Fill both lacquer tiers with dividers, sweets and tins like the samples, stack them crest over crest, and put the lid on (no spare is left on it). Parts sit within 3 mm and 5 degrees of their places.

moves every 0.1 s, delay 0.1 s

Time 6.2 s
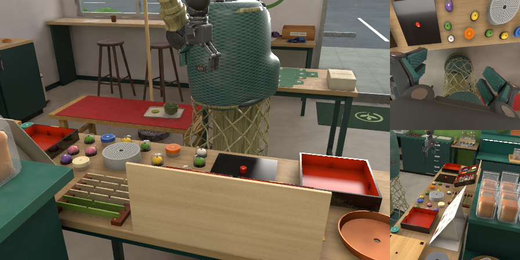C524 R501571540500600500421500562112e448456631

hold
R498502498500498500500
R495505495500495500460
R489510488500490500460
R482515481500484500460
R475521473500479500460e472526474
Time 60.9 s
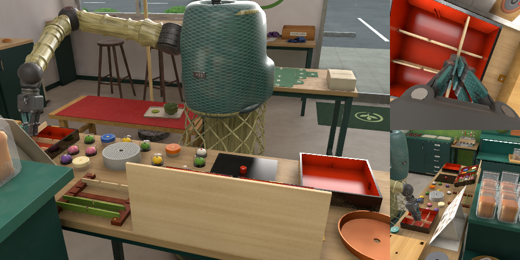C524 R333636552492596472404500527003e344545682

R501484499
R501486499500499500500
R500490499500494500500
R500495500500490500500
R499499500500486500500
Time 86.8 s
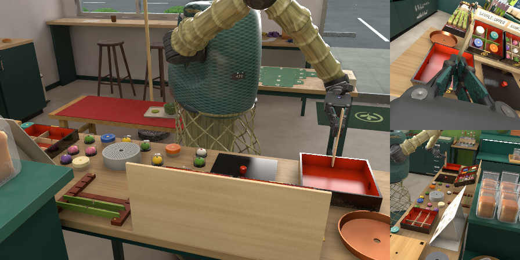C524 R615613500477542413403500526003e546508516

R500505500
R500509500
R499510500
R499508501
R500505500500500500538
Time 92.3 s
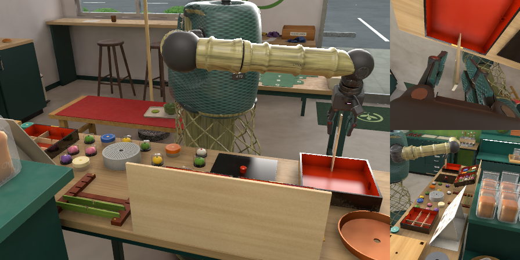C524 R614609497510592537403500525044e489546483

R499510499535500491500
R498515495534500491500e495565499
R498519493534500491500e499569503
R498521493531500492500e502563506
R499520494525500493500e505549507
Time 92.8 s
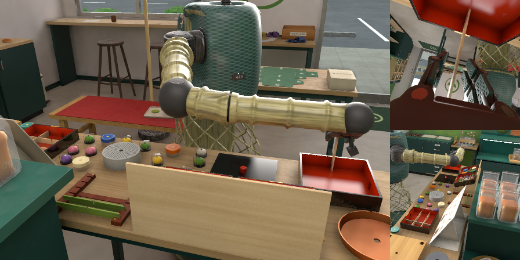C524 R613616495522551583403500525044e485579481

R499518496518500495500e504538507
R499511496510500497500
R499506497504500499460
R500502500501500500460
R501501501501500500460
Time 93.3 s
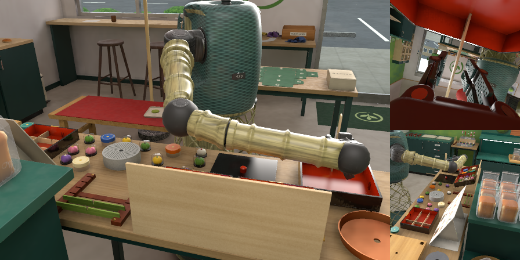C524 R612623492524530592403500525036e487596484

R501500501500500500474
hold
hold
R501497500
R501490500
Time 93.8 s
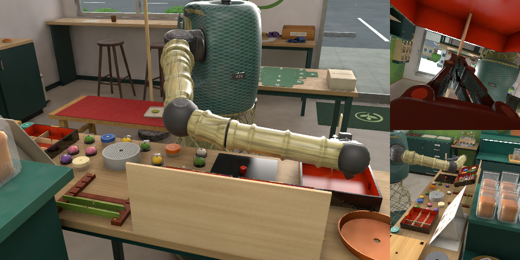C524 R612622493524529592403500526003e487596484

R498481500498500501500
R493473500494499502500e491479496
R485472498487498503500e487469494
R476478496477496505500e478455494
R466486495470495507500e472447495
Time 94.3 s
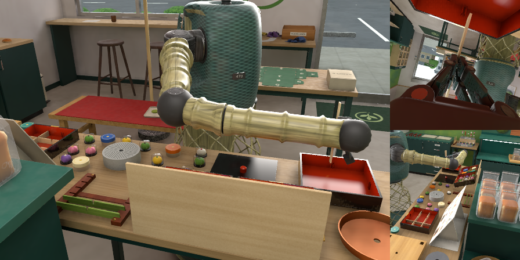C524 R608611492522543588403500524003e484587482

R457492493465495507500e464445497
R452496492463494507500e460445502
R450498491463494507500e458447506
R450497491462494506500e459452509
R449496491462494506500e458458512
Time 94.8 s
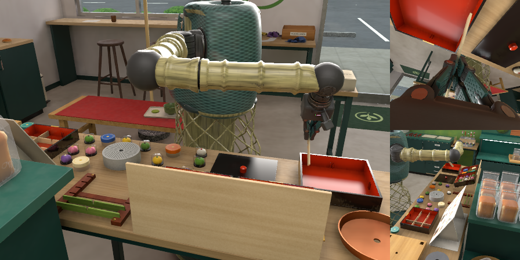C524 R584609488507590544401501514003e464559482

R449496491463494505500e457461515
R450497491464494504500e457470516
R451496492468495503500e457478517
R451496493475497502500e456488518
R451496494484498501500e453496520
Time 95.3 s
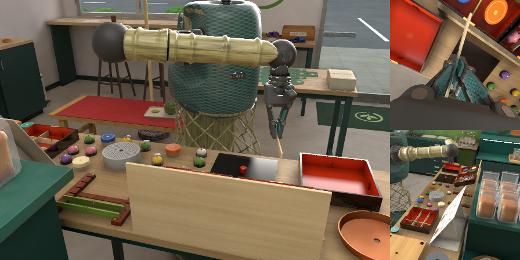C524 R557607483500598481400501504003e440541490

R452497494493499501500e452502521
R452497494e452507522
R451497494e452508525
R451497495e451508528
R451497495e453510530
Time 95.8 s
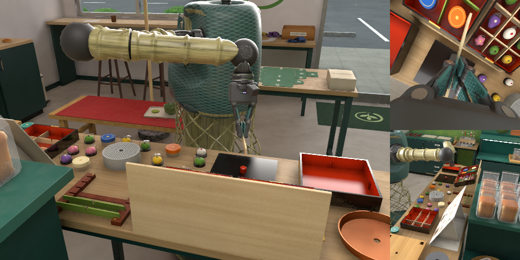C524 R530605480500596471400500503003e413542503

R451496496e454511532
R449497498e456513535
R447497503e454514540
R444496509e452518546
R441496515e451521553
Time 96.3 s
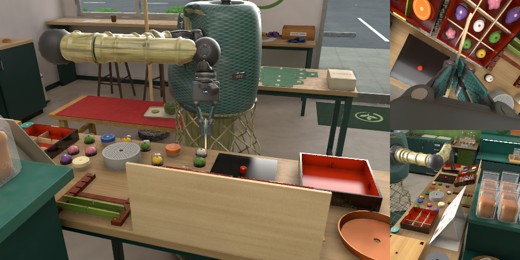C524 R502604479500596471400501503003e388549522

R439497521e453524559
R439497525e455529564
R440497527
R441497527
R441496528
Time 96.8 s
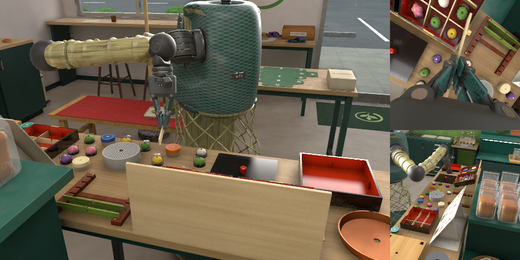C524 R469602492500595470400501503003e363563555

R440496528
R439497528
R439497529
R438497529
R436496530
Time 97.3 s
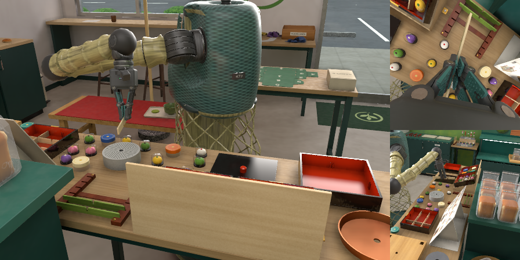C524 R437601507500595470400501503003e353584595

R434496530
R432496531
R431496531
R431496531
R431496531
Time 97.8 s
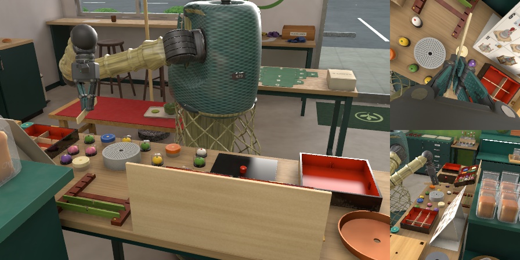C524 R400599524500595470400501503003e357602633

R431496531e516514543
R431496531e515512536
R431497531e514509531
R437501528e511495533
R448508524e509472542
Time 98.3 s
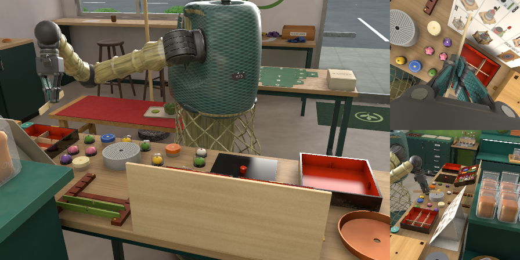C524 R364598541500596470400501503003e366610656

R461516518500500501500e508466540
R476525511
R488534504
R495541501e511514511
R498537500e509514507
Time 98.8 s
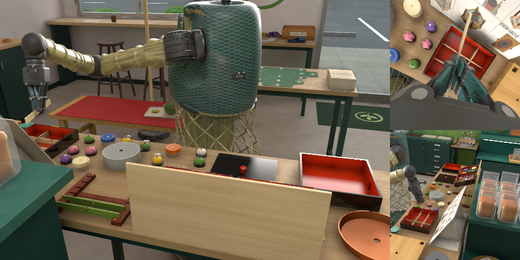C524 R349614547499596471400500503003e372604673

R501521500
R502509500
R502505499
R501506499
R500506500
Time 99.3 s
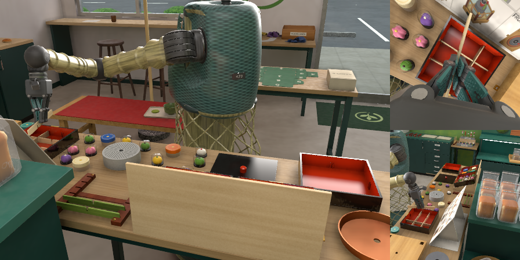C524 R349621547499596471400500503003e374607675

R500506500e500495502
R501505500e500492504
R501506500e499484507
R501506500e496461512
R500506501e495443516
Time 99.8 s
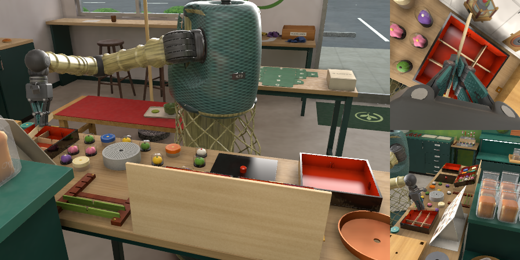C524 R349625547499596471400500503003e374603677

R501505501e495432513
R501506501e497438509
R501509501e499458505
R500510501e500479502
R500506501
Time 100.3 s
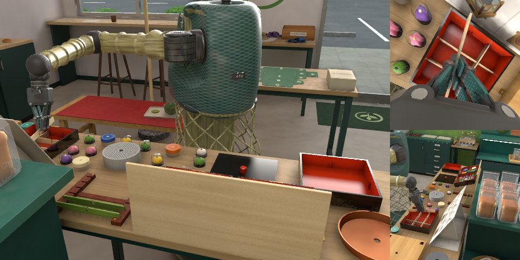C524 R349629547499596471400500503003e372574682

R500502502
hold
hold
hold
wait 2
R502501499
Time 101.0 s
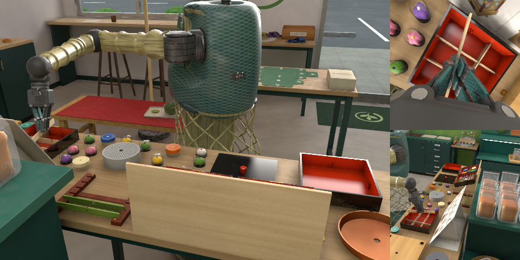C524 R349630548499596471400500503003e372572683

R504504497500499500500
R503510497
R502513499500500500500
R502511500500505500500
R502508500500510500500e500504499
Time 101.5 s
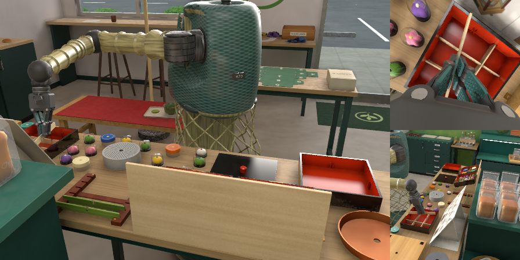C524 R350635547499596471400500503003e371573682

R502505500500515500500e500503499
R501503500500517501500
R501501500500514501500
R502501500500508500500
R501506501
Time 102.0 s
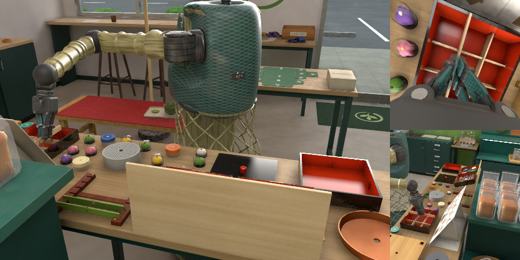C524 R350637546492596472404500528003e371573682

R500511501500501500500
R501514500e500508499
R501514500
R501511501
R500507501
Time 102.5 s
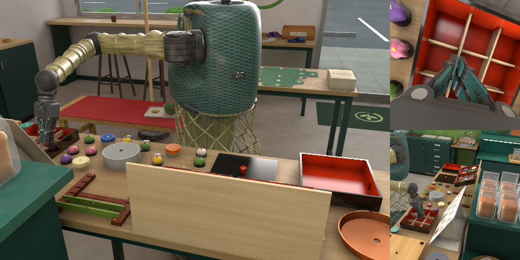C524 R350644547491596472404500529003e371575681

R501503500
hold
hold
hold
R501499500500500500512
hold
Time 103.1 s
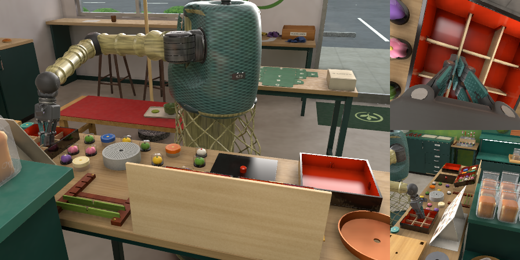C524 R350645547491596472404500529003e371576681

hold
hold
R500496500
R500489500
R501478500e501496502
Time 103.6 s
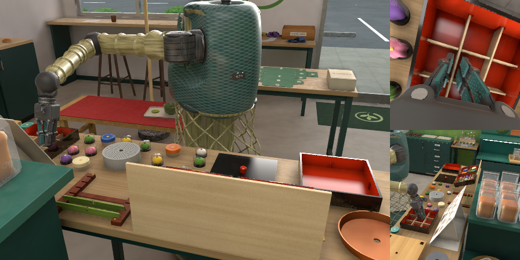C524 R350644547491596472404500529018e371575681

R501467500e501492503
R501459500e500488500
R500456501
R500463501500500500504
R501478502
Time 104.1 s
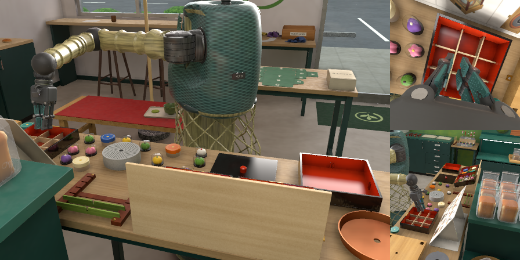C524 R350625547491596472404500529018e371570682

R501488502e501499502
R501491502e501524500
R501491502e501552496
R501492502e502559494
R500492503e502542493
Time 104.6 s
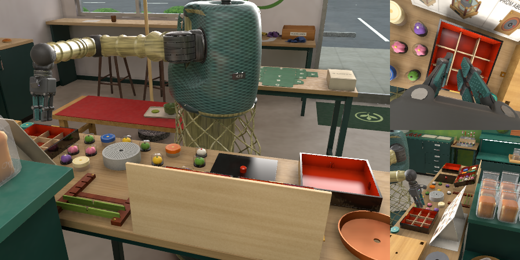C524 R351618548491595472404500529022e372578682

R501491503e501522495
R502491502e499508495
R503491501e499502498
R502490502e500499500
R503479508e501513496
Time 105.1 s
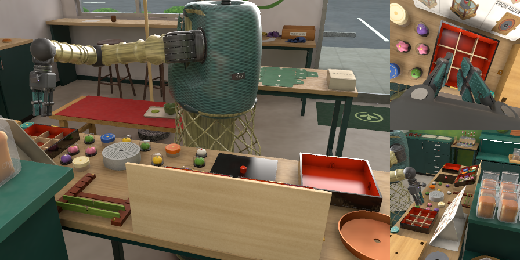C524 R351614549491596472404500529022e373590680

R505463517e503528495
R507457522e503524495
R507459523e502512498
R506468518e500504499
R504479512e499499498
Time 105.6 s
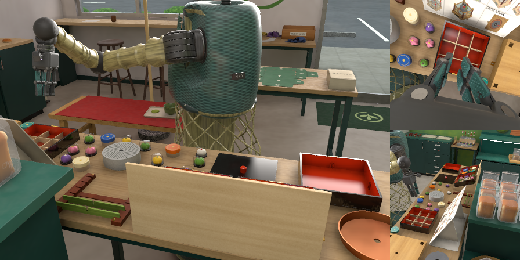C524 R354595559491595471404500529022e374599679

R503489505
R501496502
hold
hold
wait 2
R501499500
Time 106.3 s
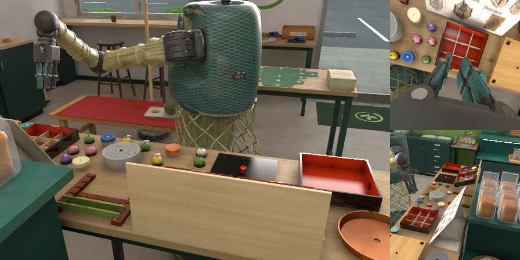C524 R354591561491596472404500529022e374599679

R502499499
hold
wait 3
R501500498
R502501496500499499500
R503502493500498499500
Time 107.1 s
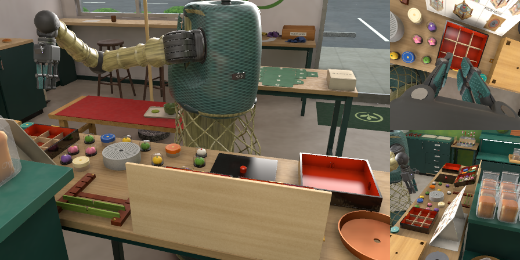C524 R355591560491596472404500529022e373599678

R505503491499497499500
R506504489499497498500e496506490
R507505487499497498500e496507490
R508506484499496497500e495505489
R510507482499495497500e494504486
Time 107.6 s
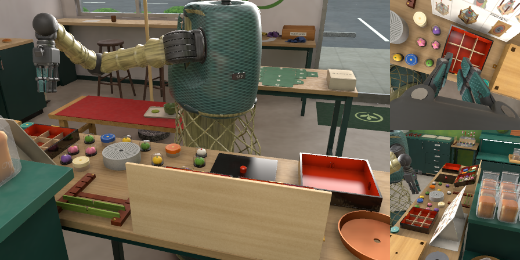C524 R357593555496595470403503524022e372600674

R512508479499494497500e493505484
R514508476499493497500e492506482
R516508475499493496500e492507481
R518508474499493496500e491505478
R520509472499492495500e491505477
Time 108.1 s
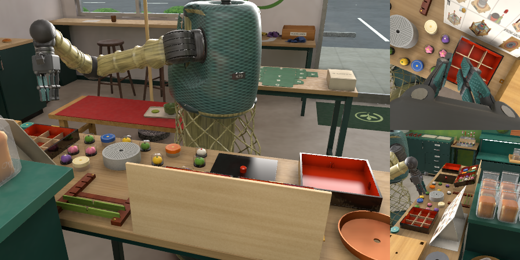C524 R364598543505595469401510513022e368603665

R522509469498491495500e491505474
R524508468498491495500e491505473
R526507468498491495500e491505471
R528507467498490495500e491504469
R530507467498490495500e492503468
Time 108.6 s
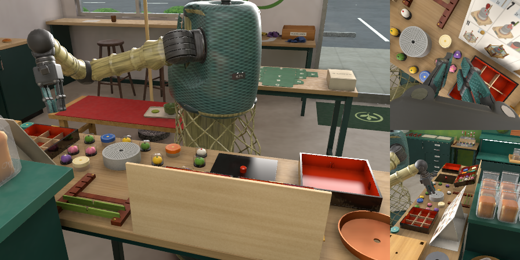C524 R375603527519593469402519497022e363605651

R532507467498490495500e492501468
R534506466498489495500e492501465
R537505467499489495500e493502461
R538503467499489495500e494500460
R538503468499489495500e494497463
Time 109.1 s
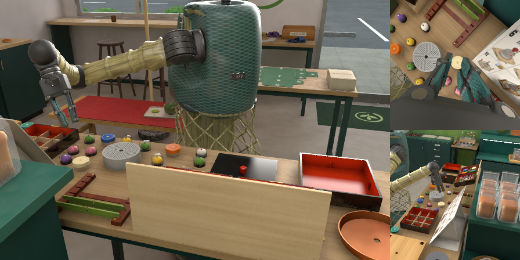C524 R393606508533590472407527477022e358606632

R540502470499489495500e495495461
R542502471499489496500e496495460
R544501471499488496500e496491460
R545500473499489496500e497488460
R545499475499489496500e499487459
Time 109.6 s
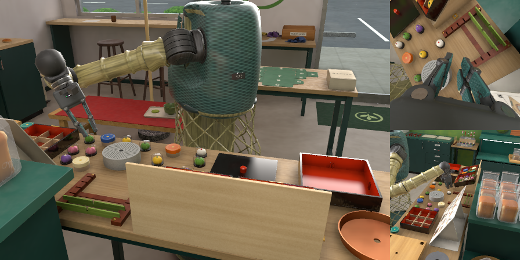C524 R414608492545587480416534458022e355602610

R544499477499489496500e500487461
R543498478500490497500e500483462
R543498480500490498500e502481460
R543498482500490498500e503478461
R540499484500491498500e504477464
